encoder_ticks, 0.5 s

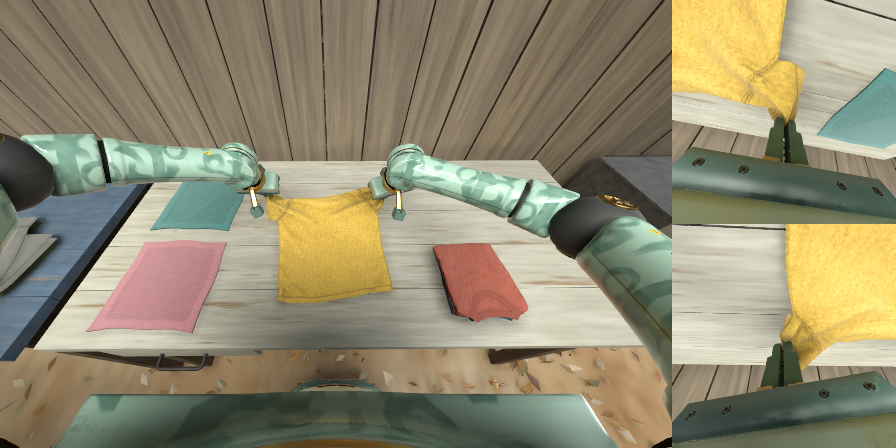R joints 74 29 -82 85 68 -80 69, 614 -141 907, 50 2 -87, -24 97 -11, 3. L joints 96 33 -118 85 75 -55 85, 624 205 905, 50 -1 -86, 1 100 0, 4. Torso joints 351. Base. Head 0 52. Camera 136 0 1380, 61 0 -79, 0 -100 0
2887,2375,1111,3012,2824,1136,2833,3,3144,2419,709,3011,2904,1424,3010,4,351,0,0,2048,2048,2641

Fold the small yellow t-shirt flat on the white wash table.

2829,2382,1094,3020,2799,1156,2863,0,3095,2406,684,2991,2892,1454,3022,6,351,0,0,2048,2048,2640
